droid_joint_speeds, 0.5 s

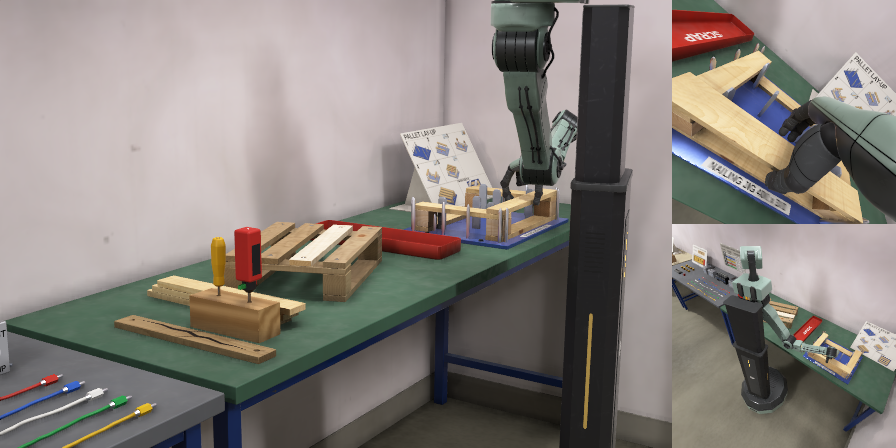R joints 95 34 76 37 -99 -71, 157 -604 959, 0 -1 -100, 97 -25 0, 67, tips 19 12 149, 31 99 150, 8 99 150, -13 49 75. Torso joints 714. Base. Camera -290 2297 1496, 33 -92 -21, -94 -34 0

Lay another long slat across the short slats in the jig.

[-0.04, -0.02, 0.17, 0.02, -0.12, 0.08, 0.42, 0.000, 0.000, 0.000, 0.000, 0.000, 0.000, 0.000, 0.000, 0.000, 0.000, -0.001, 0.005, 0.000, 0.000, 0.000, 0.000]
